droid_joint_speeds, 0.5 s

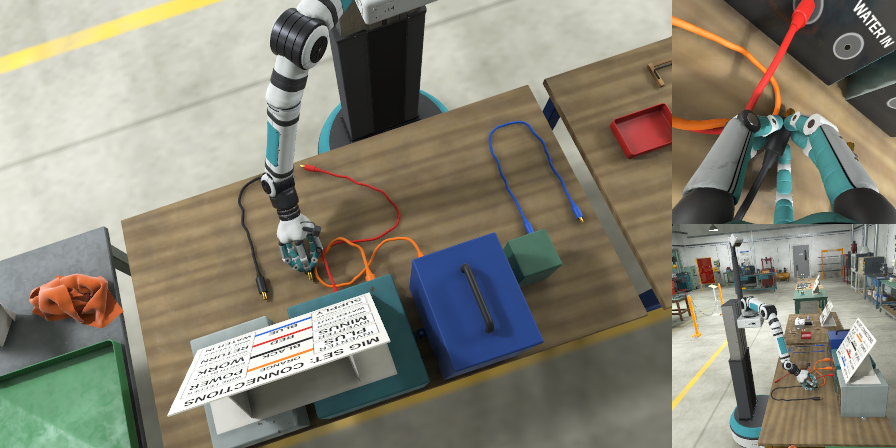R joints 54 85 72 106 37 -42, 573 -453 30, 75 -3 -67, -24 -94 -22, 25, tips 0 -16 147, 13 -4 148, 10 14 146, -17 23 146, -27 -9 146. Torso joints 916. Base. Camera 1017 -365 1490, -34 2 -94, 33 94 -10

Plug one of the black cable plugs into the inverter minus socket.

[0.00, -0.20, 0.21, 0.00, 0.00, -0.01, 0.98, 0.000, 0.022, -0.012, -0.022, 0.007, -0.017, -0.018, -0.026, -0.015, 0.017, -0.023, -0.012, 0.029, 0.009, -0.013, 0.000, 0.000, 0.000, 0.000]
